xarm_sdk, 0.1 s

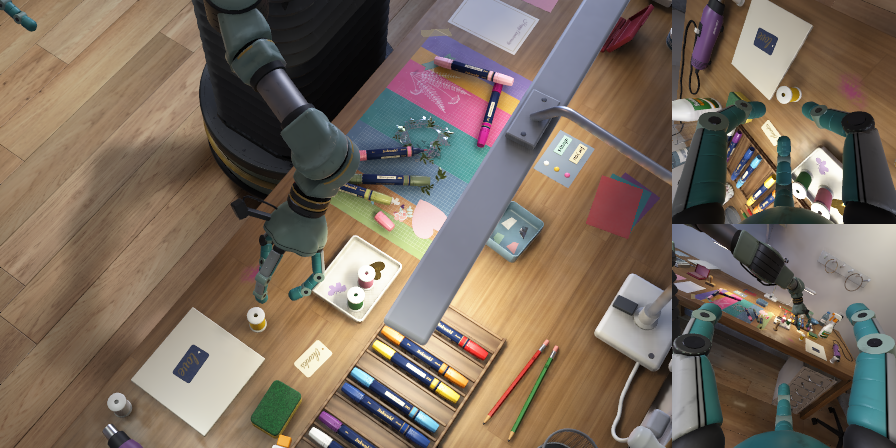R 540 -90 294, -13 99 -7, 99 13 -9, 142, tips 0 -82 147, 71 41 147, -71 41 147. L 668 472 90, 60 1 -80, -39 -87 -30, 48, tips 0 32 147, 28 -16 147, -28 -16 146. Camera 1007 834 1251, -37 -27 -89, -58 81 0
right.set_servo_cartesian([539.8, -89.8, 294.4, -127.1, -83.5, 44.5])
right.set_gripper_position(850)
right.move_thumb(0.0, -81.8, 146.7)
right.move_index(70.7, 40.8, 146.7)
right.move_middle(-70.7, 40.8, 146.7)
left.set_servo_cartesian([668.0, 472.3, 89.8, -159.5, -31.1, -34.9])
left.set_gripper_position(288)
left.move_thumb(0.0, 32.0, 146.8)
left.move_index(27.8, -16.3, 146.9)
left.move_middle(-27.7, -16.0, 146.4)

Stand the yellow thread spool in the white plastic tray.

right.set_servo_cartesian([539.8, -89.8, 294.6, -127.9, -83.5, 45.2])
left.set_servo_cartesian([675.5, 462.4, 89.5, -159.4, -31.5, -35.7])
left.set_gripper_position(286)
left.move_thumb(0.0, 31.6, 146.7)
left.move_index(28.0, -16.2, 146.8)
left.move_middle(-28.0, -15.6, 146.3)
